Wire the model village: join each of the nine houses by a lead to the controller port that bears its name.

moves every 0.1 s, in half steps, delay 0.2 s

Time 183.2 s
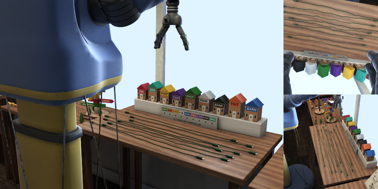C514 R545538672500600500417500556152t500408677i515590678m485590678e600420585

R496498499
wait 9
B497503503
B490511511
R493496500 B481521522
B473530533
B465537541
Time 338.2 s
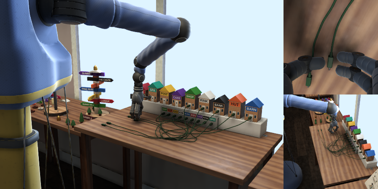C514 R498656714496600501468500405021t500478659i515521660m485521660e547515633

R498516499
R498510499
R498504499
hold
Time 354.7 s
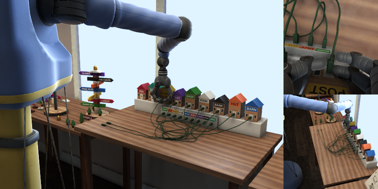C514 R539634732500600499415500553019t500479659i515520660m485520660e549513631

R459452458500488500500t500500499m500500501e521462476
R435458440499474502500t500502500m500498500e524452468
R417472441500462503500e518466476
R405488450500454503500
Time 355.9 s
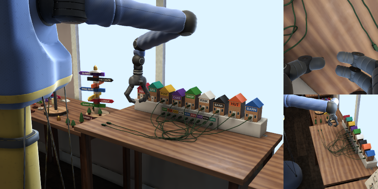C514 R493630709495600500405495470021t500478659i515521660m485521660e553506626

R411532475499446504500
R410534476500448503500
R407540477500452503500
R407548479499456504500e459528550
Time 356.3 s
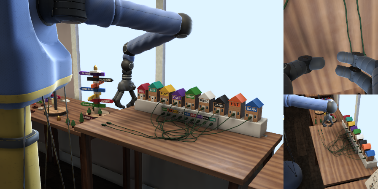C514 R474637704493600497424493435021t500478659i515521660m485521660e547510634

R421554485498466503500e461542541
R439556488499480502500e466556524
R462550491502492501500
R484538495502498501500
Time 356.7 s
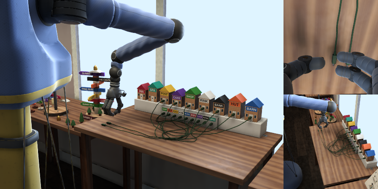C514 R458649700493600494443491418021t500478659i515521660m485521660e539519643

R495520496
hold
hold
hold
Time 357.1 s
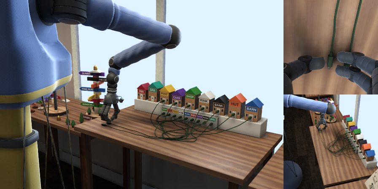C514 R456655700492600494444491418021t500478659i515521660m485521660e537523643

R498504499501504498500
R498512496501508498500
R498516496
R498514499500502500500
R497512500
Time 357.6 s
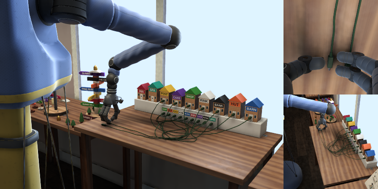C514 R456657700492600495441491420021t500478659i515521660m485521660e537525643

R498508499
R498502499
hold
R497498498
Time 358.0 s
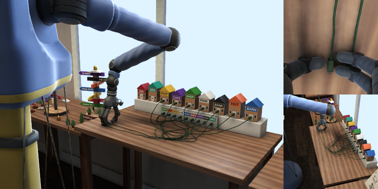C514 R456659700492600495441491420021t500478659i515521660m485520660e537526643

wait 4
R498500499
Rm500501501
hold
hold
R497498498t500505500i500495500m500496500
Rm500495500
Rt500505500i500495500
R497498498t500504500i500495500m500495500
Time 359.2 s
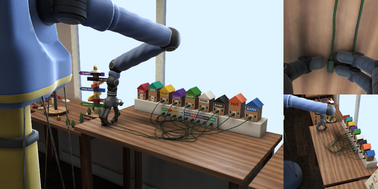C514 R456659700492600495441491420016t500480659i515519660m485518660e537526643

Rt500503500i500495500m500495500
Rt500498500i500495500m500499500
Ri500495500m500501500
Rt500503498i500498499m500498499
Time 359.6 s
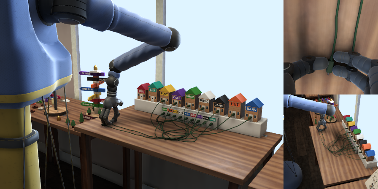C514 R456659699492600495441491420007t500484659i515513660m485514660e537526643

Rt500510495i500495497m500492497
Rt500516491i500491494m500487494
Rt500517490i500488493m500486493
R500494500m500486493
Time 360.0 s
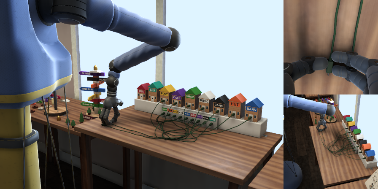C514 R456659699492600495441491420005t500485658i515510659m485513660e537526643

R508478499
R522456501500504500500
R541438509501518498500i500487493
R555432517501536498500
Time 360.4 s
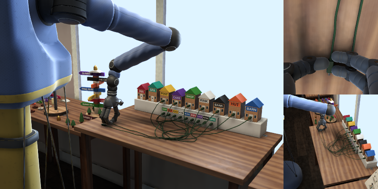C514 R457657699492600495440491420004t500485659i515510660m485513660e539524641

R561434526501548498500e534462468
R560440533501552498500
R556446538501556496500
R552454540501558496500
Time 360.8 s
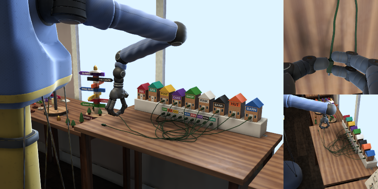C514 R469643704492600499421493439004t500485659i515510660m485513660e546516634

R551460545501556496500
R550466546500556497500
R551472549500558497500
R555478547499558494500e495492509
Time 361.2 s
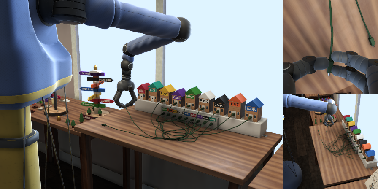C514 R481634714495600502403495477004t500485659i515510660m485513660e548513632

R560484546499556494500e494492511
R564488544499556494500
R571496545498556496500
R575502547500552497500
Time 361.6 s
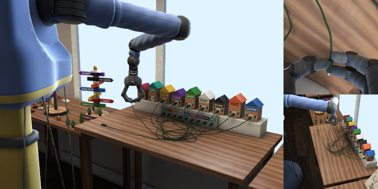C514 R494631724498600503402498520004t500485659i515510660m485513660e547512634

R571508549500540497500
R560510546500528497500
R542508540501516496500
R527506531
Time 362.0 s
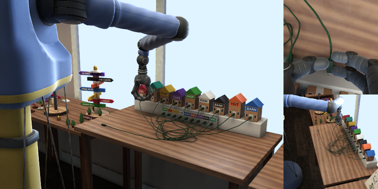C514 R510632735500600501415499552004t500485659i515510660m485513660e544513638

R511500516
hold
hold
hold
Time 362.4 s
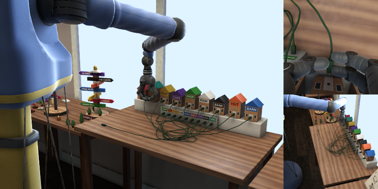C514 R516633740501600501417500556004t500485659i515510660m485513660e542514640

hold
R497498500
hold
hold
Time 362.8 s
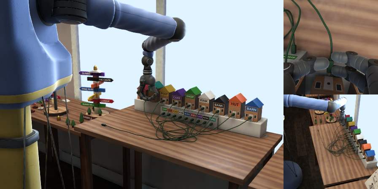C514 R516633740502600502417500556004t500485659i515510660m485513660e542514640

hold
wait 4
R502496507499498502500
R508496516499496502500
R511496519499498502500
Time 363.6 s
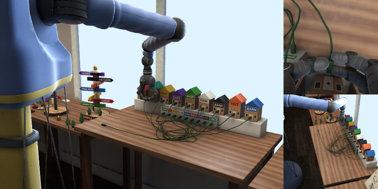C514 R516634740502600502417500556004t500485659i515510660m485513660e542514641

R512498514e488496516
R509496512
R507496510
R507494510
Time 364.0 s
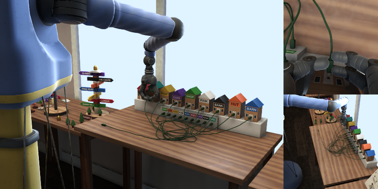C514 R518634744500600501416500555004t500485659i515510660m485513660e540513644

R509496512
R510496513
R511496516
hold
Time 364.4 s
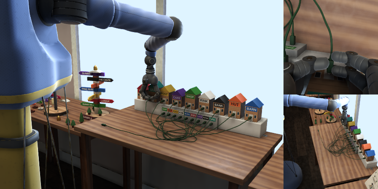C514 R520634746500600501416500555004t500485659i515510660m485513660e539513645

hold
R505498506500500500500t500517489m500485492
R503498502t500515491i500490494m500488494
R500498500t500505495i500498497m500496497
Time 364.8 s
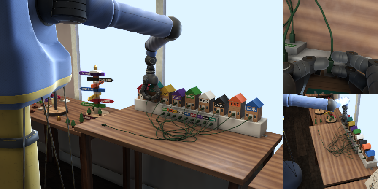C514 R520633747501600501416500555004t500485659i515510660m485512660e538513645

R498498499t500496499i500507499m500505499
Rt500493500i500510500m500508500
R500496497t500492501i500511501m500508501
R498492496t500495501i500506501m500507501
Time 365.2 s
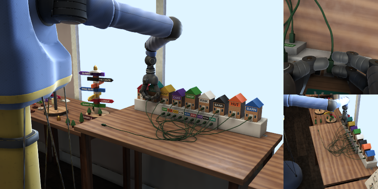C514 R520634747501600502416500555008t500483658i515513659m485515659e539513645

R491476488t500498500i500502500
R480458477499498502500m500501500
R459452458500486500500t500501500m500499500e521476479
R435458440500474500500m500498500e524456478
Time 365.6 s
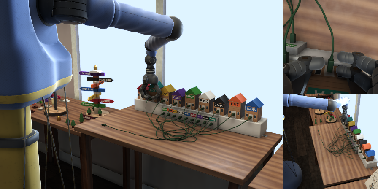C514 R519631746501600501416500555022t500477659i515521660m485523660e541511643

R416474435500462500500e516462489
R407488444499454502500
R409502448499448502500
R415510447499446502500
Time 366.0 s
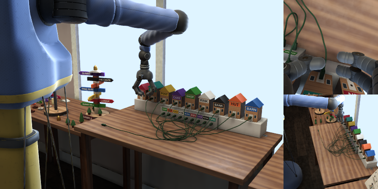C514 R505624734501600503406500535020t500478659i515521660m485521660e546504638

R420516443500446500500
R427518441500446500500
R429518441499446502500e500504500
R431520439499446502500
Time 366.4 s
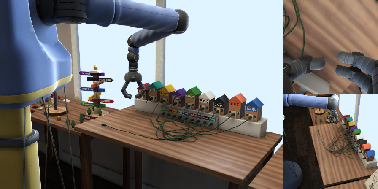C514 R488627723500600503400500496020t500478659i515521660m485521660e546505637

R432522440502446501500
R431528439502446501500
R429530441499446502500
R427534441499446502500e487518513
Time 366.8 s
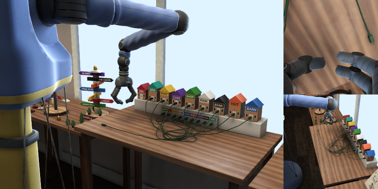C514 R476631712499600503408500461020t500478659i515521660m485521660e546506638

R424542442500450503500e482522517
R421548445502454501500e481538515
R433556453500466500500e476562512
R448558465500480500500e480560507
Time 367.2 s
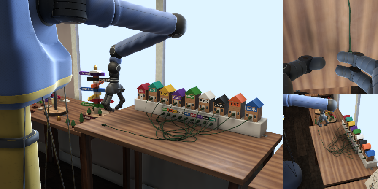C514 R458641698497600502433500426020t500478659i515521660m485521660e541512642

R467550480
R485538491502498501500
R494520495
R497504498500500500500
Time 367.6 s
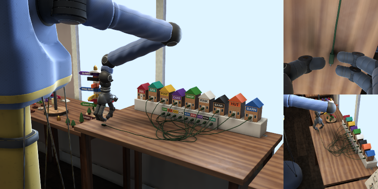C514 R449652692497600502444500417020t500478659i515521660m485521660e537522644

R498496499
hold
hold
hold
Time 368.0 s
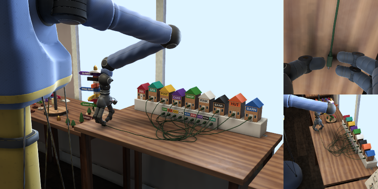C514 R449654691497600502444500417020t500478659i515521660m485521660e537523644

R498506499500504500500
R498516499500508500500
R498522499
R498522499
R498516499
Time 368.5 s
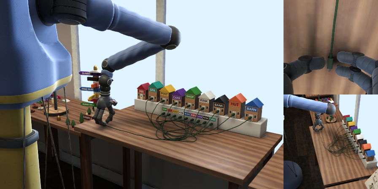C514 R449657691497600502441499419020t500478659i515521660m485521660e537525643

R497508500
hold
R497500498
Ri500500501
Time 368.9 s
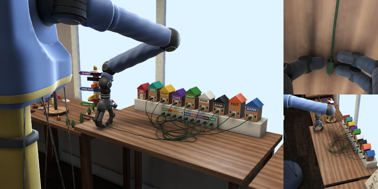C514 R449660691497600502441500419020t500478658i515521659m485521660e536527643

hold
Rt500503500i500497501m500496500
R497496498t500504500i500496501m500495500
R497494498500502497500t500504500i500496501m500495500
Rt500504500i500495500m500495500
R497496500500500500500t500503500i500495500m500495500
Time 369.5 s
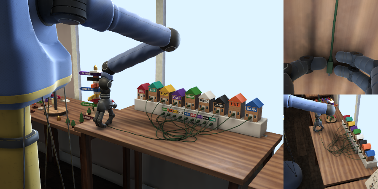C514 R449660691497600502441500420013t500482658i515517660m485516660e536527643

Rt500503500i500495500m500495500
Rt500498500i500495500m500500499
Rt500500499i500499499m500499499
Rt500506496i500495497m500494497
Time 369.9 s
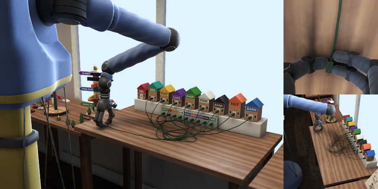C514 R449660691497600502441500420007t500483659i515513661m485513661e536526643

Rt500513493i500491494m500489495
Rt500517490i500487492m500486492
Ri500488493
R498494499m500486493
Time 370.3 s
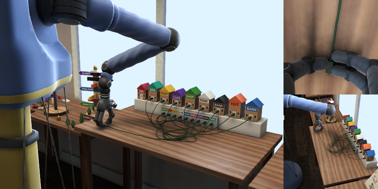C514 R449660691497600502441500420004t500485658i515511659m485512660e536526644

R507478500i500488494
R518458506500502500500
R533442520500514500500t500516490m500485492e523460487
R544434534500528500500e524456485
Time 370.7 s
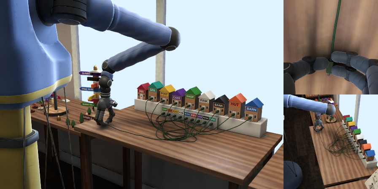C514 R451655692497600502440500420004t500485658i515510659m485512660e538524642

R549436545498540499500e520464487
R548442549498546499500e513470493
R545448557498550499500
R541456559500550497500
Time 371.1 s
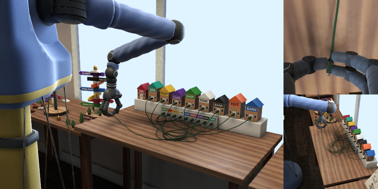C514 R461643701498600502421500439004t500485658i515510659m485512660e542515640

R535462560501552498500
R532466560500552500500
R532470563500552500500
R533476566500552497500e485490523
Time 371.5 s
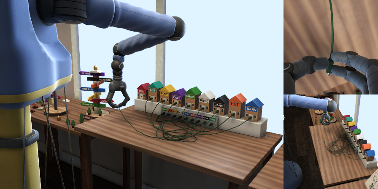C514 R470635714499600503404499473004t500485658i515510659m485512660e542512641

R534482567500552497500
R536486568501552498500
R541490564500552500500
R546492565501550498500
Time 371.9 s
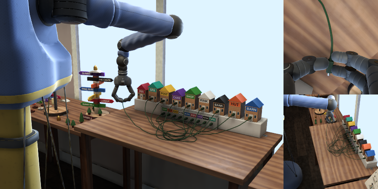C514 R477631729500600502401500512004t500485658i515510659m485512660e539511646

R549498571501548498500
R552504573501546498500
R552510567501536498500e467510533
R545510560501522498500e467504533
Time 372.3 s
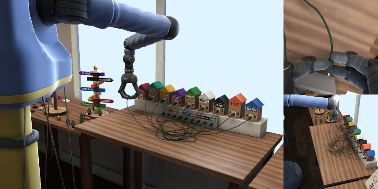C514 R489631744501600501412500547004t500485658i515510659m485512660e534513651

R533506546501510498500
R521504531
R511500516
hold
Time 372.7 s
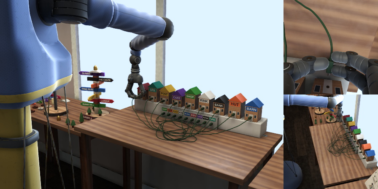C514 R497634755501600501417500556004t500485658i515510659m485512660e528514656

hold
hold
hold
R502496507499496502500
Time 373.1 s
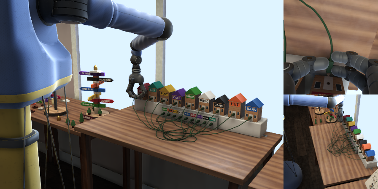C514 R497634755501600502417500556004t500485658i515510659m485512660e528514656

R508496516498494503500
R509496517
R509496515
R509496512
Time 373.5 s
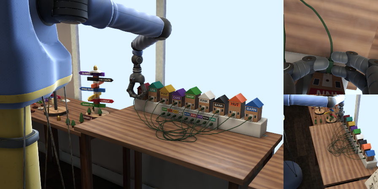C514 R499634758500600500416500554004t500485658i515510659m485512660e526513659

R505496509
R507496510
R509496512
R510496513
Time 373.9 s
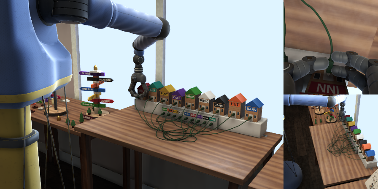C514 R501634761500600500416500554004t500485658i515510659m485512660e524513660

R510496513
R507496510
hold
hold
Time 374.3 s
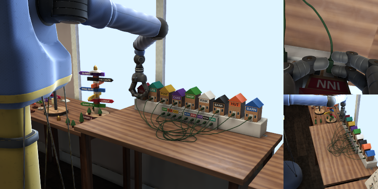C514 R502634762500600500416500554004t500485659i515510660m485512660e523514661

hold
R503496502500500500500t500516490i500488493m500486492
R498496499t500506495i500498497m500495496
Rt500490500i500514501m500512500
Rt500479503i500518502m500518501
